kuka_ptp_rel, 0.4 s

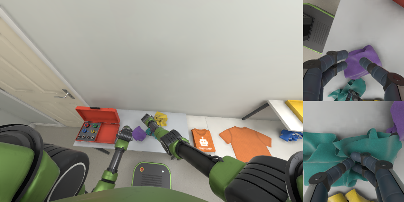R joints -37 29 30 -22 -94 -30, 451 9 19, -1 0 -100, 30 95 -1, 0, tips 0 -8 145, 12 4 147, -12 4 146. L joints -7 -25 112 -22 -53 -143, 358 218 122, 0 -1 -100, 93 36 -1, 20, tips 0 19 145, 12 -18 146, -12 -18 147. Torso joints 814. Base. Camera 106 8 1011, 59 5 -81, 8 -100 0

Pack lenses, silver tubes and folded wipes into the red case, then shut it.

R: PTP_REL {A1 0.25, A2 -5.10, A3 12.71, A4 0.55, A5 -5.31, A6 -3.02}
R: GRIP(0.3)
L: PTP_REL {A1 -0.01, A2 -0.05, A3 0.03, A4 -0.01, A5 0.03, A6 0.02}
L: GRIP(19.9)
